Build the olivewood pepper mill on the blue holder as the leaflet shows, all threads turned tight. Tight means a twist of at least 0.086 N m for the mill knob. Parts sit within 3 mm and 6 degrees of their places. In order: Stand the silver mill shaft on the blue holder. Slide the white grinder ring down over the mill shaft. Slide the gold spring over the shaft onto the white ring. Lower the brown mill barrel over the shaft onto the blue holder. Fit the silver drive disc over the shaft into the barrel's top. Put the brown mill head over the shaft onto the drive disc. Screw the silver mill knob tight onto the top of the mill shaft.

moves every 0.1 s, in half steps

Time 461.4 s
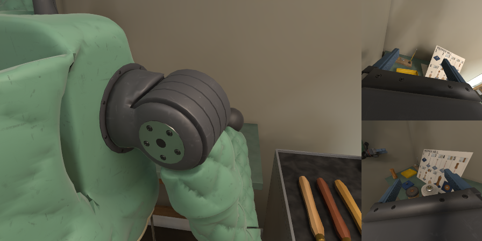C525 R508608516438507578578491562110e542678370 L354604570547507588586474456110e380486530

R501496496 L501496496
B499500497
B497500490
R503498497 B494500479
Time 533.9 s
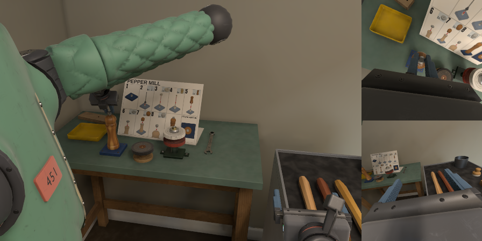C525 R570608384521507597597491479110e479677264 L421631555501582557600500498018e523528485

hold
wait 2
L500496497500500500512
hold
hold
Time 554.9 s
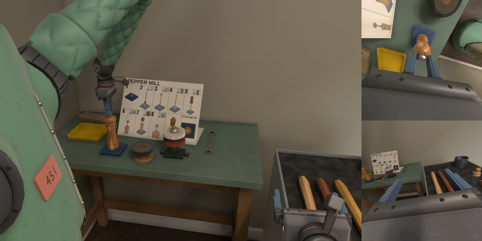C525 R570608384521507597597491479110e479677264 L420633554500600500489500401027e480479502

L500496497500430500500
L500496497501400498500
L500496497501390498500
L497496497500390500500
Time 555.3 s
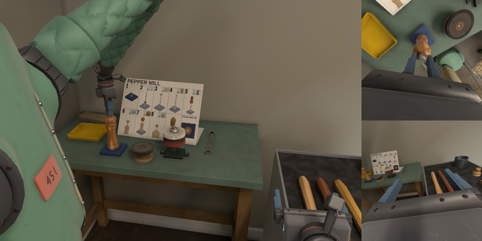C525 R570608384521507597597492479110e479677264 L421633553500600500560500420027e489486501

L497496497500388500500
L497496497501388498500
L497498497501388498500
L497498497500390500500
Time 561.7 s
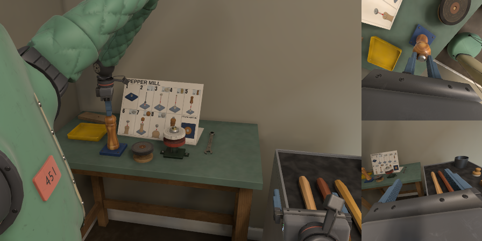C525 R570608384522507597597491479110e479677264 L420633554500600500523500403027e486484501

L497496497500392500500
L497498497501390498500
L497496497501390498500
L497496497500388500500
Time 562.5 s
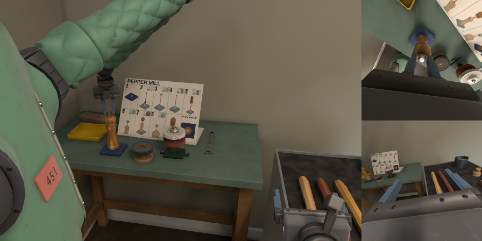C525 R570608384521507597597491479110e479677264 L420633554500600501595500532027e501499498

L498496496500388500500
L498498499500388500500
L497498497500390500500e518524494
L497498497500386500500
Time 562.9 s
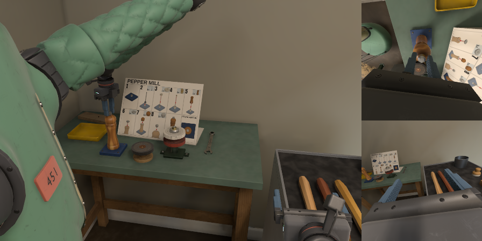C525 R570608384521507597597492479110e479678264 L420633553500600500539500592027e505505497

L497496497501388498500
L498496499501388498500
L500496497500390500500
L500496497500386500500
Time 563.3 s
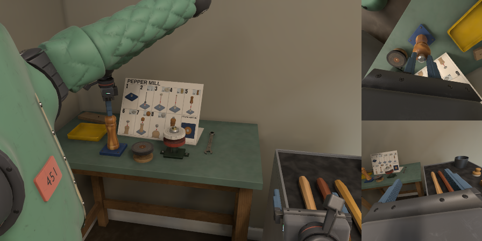C525 R570608384521507597597491479110e479678264 L420633553500600500458500591027e508509496

L497496497500388500500e511518496
L497496497501388498500
L497496497501388498500
L497496497500388500500
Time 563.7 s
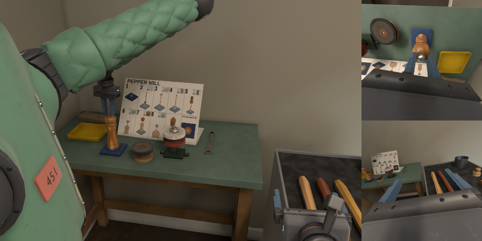C525 R570608384521507597597491479110e479677264 L420633553500600500404500529027e510512496

L498498499500390500500
L500498497501412498500
L500496497501456498500
hold
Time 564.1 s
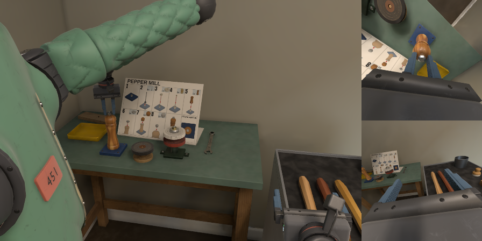C525 R570608384521507597597491479110e479677264 L421633554500600501402500479027e511514495

hold
L497498497500502500482
hold
hold
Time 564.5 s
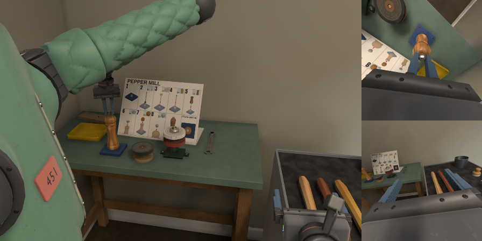C525 R570608384521507597597491479110e479677264 L420633554500600501402500480018e511515495

hold
L498496496500524500500
L498496496500568500500e498492499
L497496497500600500500
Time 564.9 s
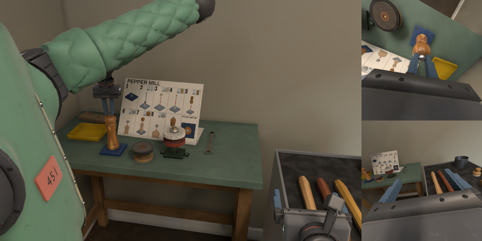C525 R570608384521507597597491479110e479677264 L420633553500600501401500513017e510513495

L497496497500612500500
L497496497500612500500
L500496497499612502500e496490499
L500496497499610502500
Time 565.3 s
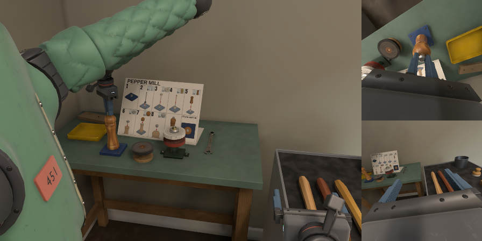C525 R570608384521507597597491479110e479677264 L420633554500600500443500582017e508510496

L498496499500612500500
L497496497500612500500
L497496497500612500500
L498496496500612500500
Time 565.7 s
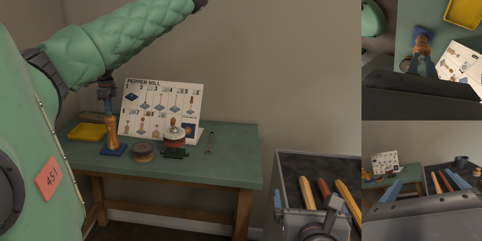C525 R570608384521507597597491479110e479677264 L420633554500600500523500597017e506507497

L500496497500612500500
L498496496500612500500
L497496497500610500500e487480503
L497496497500612500500
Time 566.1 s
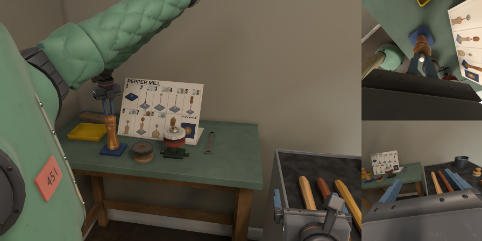C525 R570608384521507597597492479110e479677264 L420633554500600500588500548017e503502498

L497496497500610500500
L498496496500612500500
L500496497500612500500
L500496497500614500500
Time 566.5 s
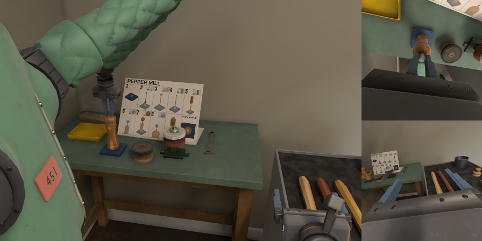C525 R570608384521507597597491479110e479677264 L420633554500600500594500467017e498496499

L498496499500612500500e478474505
L497496497500612500500
L497496497500612500500
L497496497500610500500
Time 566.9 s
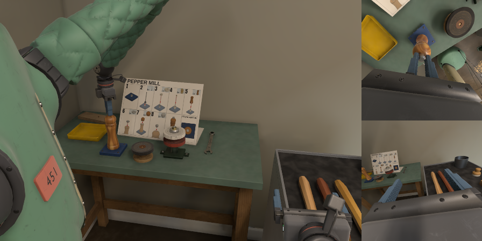C525 R570608384521507597597491479110e479677264 L420633554500600500538500408017e491489501

L500496497500612500500
L500496497500586500500
L498496496500542500500
L498496496500512500500
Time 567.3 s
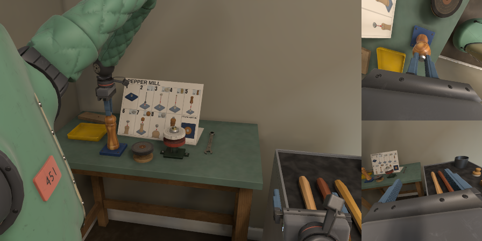C525 R570608384521507597597491479110e479677264 L420633554500600500489500401017e484483502

hold
hold
L498496499500500500510
hold
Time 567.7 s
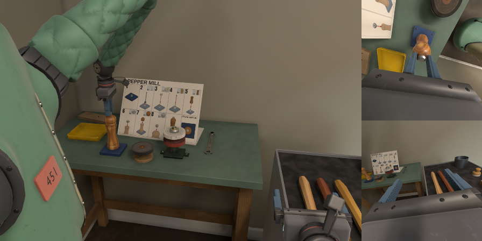C525 R570608384521507597597491479110e479677264 L420633554499600500489500401027e485483502

hold
hold
L498496496500474500500
L498496496501430498500
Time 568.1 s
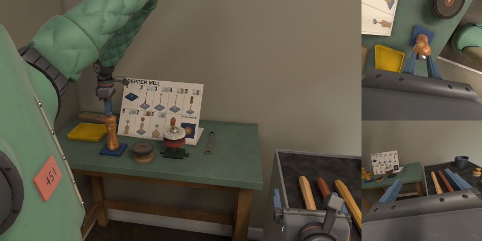C525 R570608384521507597597491479110e479677264 L420633554500600500503500400027e486484501

L498498496501398498500
L500498497500388500500
L498496499500390500500
L497496497501388498500
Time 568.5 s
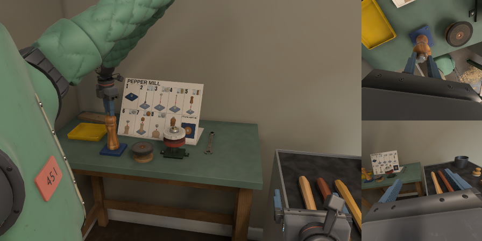C525 R570608384521507597597492479110e479677264 L421633554500600500576501435027e494492500

L495496496501390498500
L497496497500390500500
L497496497500388500500
L498498499500390500500
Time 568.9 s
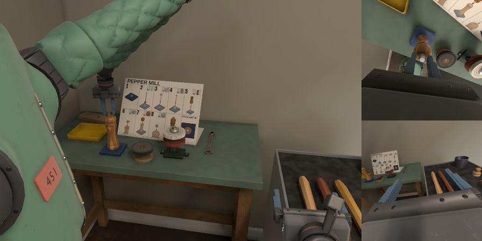C525 R570608384521507597597491479110e479678264 L420633553500600500600500502027e500499498

L500498497501388498500
L500496497501388498500
L497496497500390500500e518524494
L497498497500388500500
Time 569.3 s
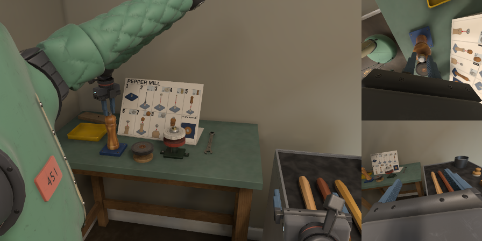C525 R570608384521507597597492479110e479678264 L420633554500600500557500582027e504504497

L497496497500388500500
L497496497500390500500
L498496499501388498500
L500496497501388498500
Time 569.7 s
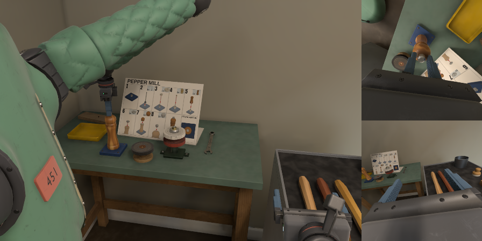C525 R570608384521507597597491479110e479678264 L420633554500600501477499597027e508509496

L498496496500390500500e512518495
L497496497500390500500
L498496499501388498500
L498498499501388498500
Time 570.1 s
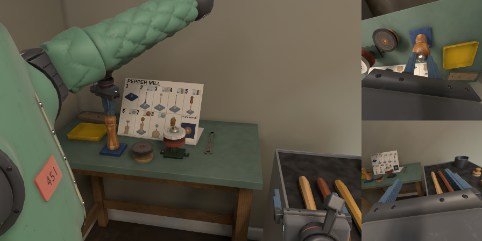C525 R570608384521507597597491479110e479677264 L420633554500600501413500549027e509512496

L497498497500412500500
L497496497500456500500
hold
hold
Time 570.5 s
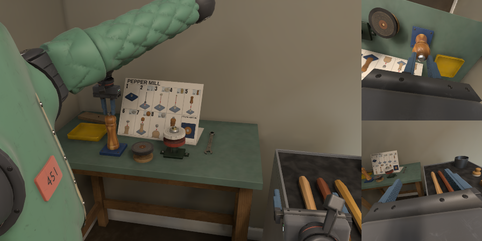C525 R570608384521507597597491479110e479677264 L420633554500600500402499521027e510513495

L498498496500502500482
hold
hold
L498496499
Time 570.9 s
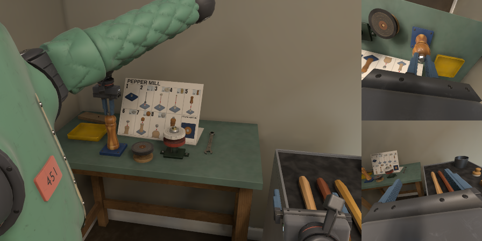C525 R570608384521507597597491479110e479677264 L420633553499600500402499521018e511514495

hold
hold
L497496497501524498500
L497496497501568498500
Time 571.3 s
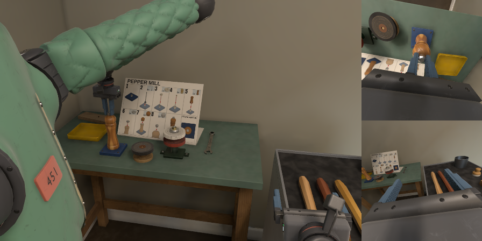C525 R570608384521507597597491479110e479677264 L420633554500600501406500534018e510513496

L500496497500600500500e494488501
L500496497500612500500
L498496496500614500500
L497496497500614500500
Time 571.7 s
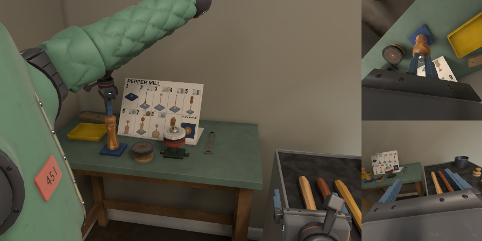C525 R570608384521507597597491479110e479677264 L420633553500600501461499592018e508510496

L498496499499612502500
L500496497499612502500e496490499
L498496496500610500500
L498496496500612500500
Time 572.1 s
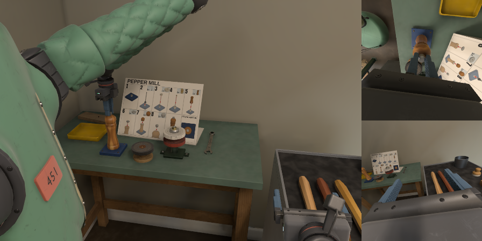C525 R570608384521507597597492479110e479677264 L420633554500600500543500590018e506506497

L497496497500612500500
L497496497500612500500
L498496496500598500500e487482503
L498496496500574500500
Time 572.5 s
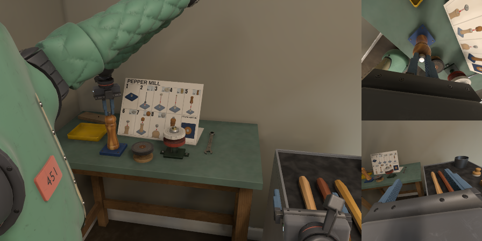C525 R570608384521507597597491479110e479677264 L420633554500600500591500542018e502502498

L497496497500560500500
L498496499500554500500
L500496497500556500500
L500496497500554500500
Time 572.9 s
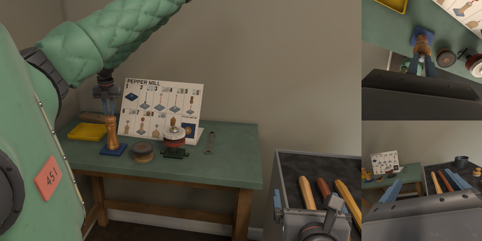C525 R570608384521507597597491479110e479677264 L420633554500600500600500495018e500499499

L497496497500554500500
L497496497500554500500
L498496499500554500500
L498496499500554500500
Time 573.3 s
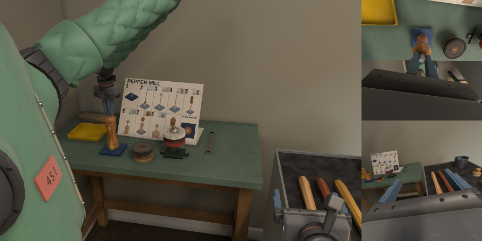C525 R570608384521507597597491479110e479677264 L420633554500600500590500455018e498496499

L498496496500554500500
L498496496500554500500
L497496497501556498500
L497496497501556498500
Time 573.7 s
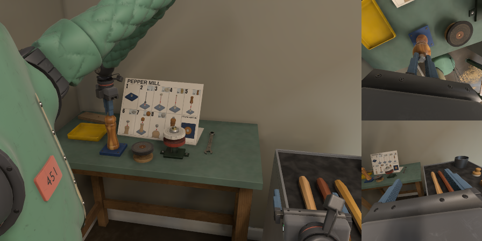C525 R570608384521507597597492479110e479677264 L420633554500600500565500424018e495493500

L497496497500554500500
L498496499502554501500
L500496497502554501500
L500496497500554500500
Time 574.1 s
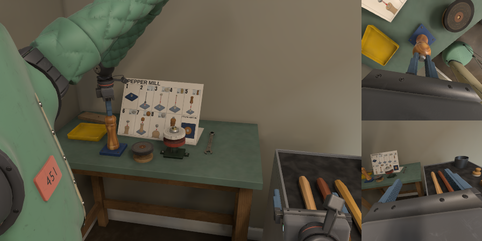C525 R570608384521507597597491479110e479677264 L420633553500600500529501404018e491489500

L498496499500542500500
L497496497500522500500
hold
hold
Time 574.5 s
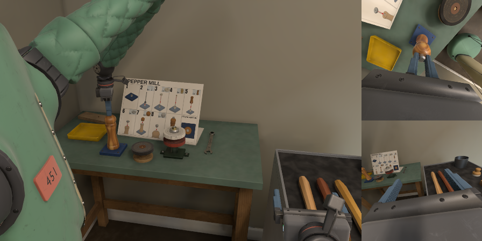C525 R570608384521507597597491479110e479677264 L420633554500600500515500401018e489487501

L500496497500490500500
L498496499500482500512
L497496497500488500500
hold
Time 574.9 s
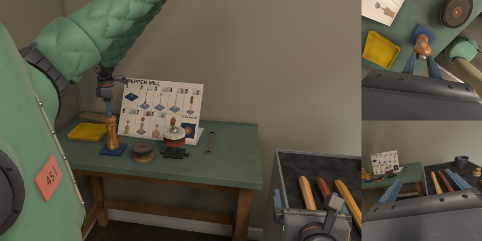C525 R570608384521507597597492479110e479677264 L420633554500600500524500403030e490488501

hold
L498494496
L500478497
L498460496
L497442485500500500503
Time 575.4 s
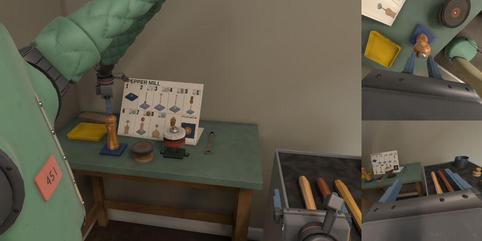C525 R570608384521507597597491479110e479677264 L420629554500600500523500403030e491486498

L497432469500500500508
L497432448
L497440435500500500510
L496456442
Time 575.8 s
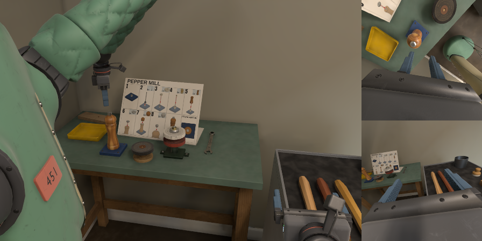C525 R570608383521507597597491479110e479677264 L420617546500600500523501403040e495476488

L496468458
L497484479
L498494493
hold
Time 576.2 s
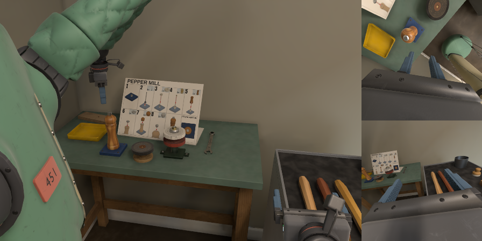C525 R570608384521507597597491479110e479677265 L420612538500600500523500403040e496473484

hold
hold
hold
hold
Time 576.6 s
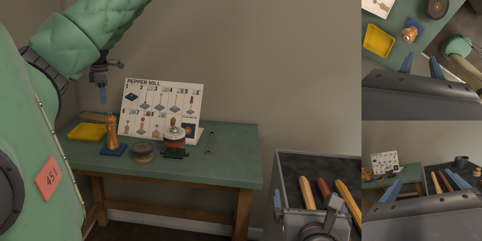C525 R570608384521507597597491479110e479677264 L420612538500600500523500403040e496473484

hold
hold
hold
hold
